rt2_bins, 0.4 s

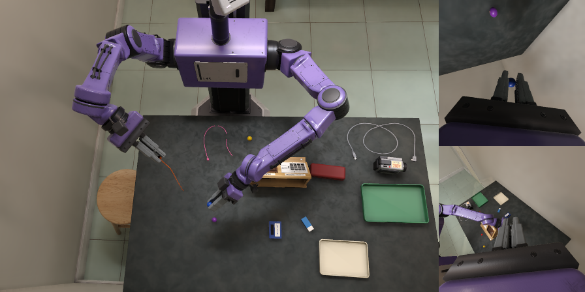R 575 -121 587, 43 67 -61, 84 -54 0, 8. L 630 -6 190, 53 -66 -54, 82 22 53, 18. Base. Camera 831 101 1447, -32 -7 -95, -6 100 -6

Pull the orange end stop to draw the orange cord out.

0 128 128 128 128 128 128 241 128 128 128 128 128 128 226 141 127 94
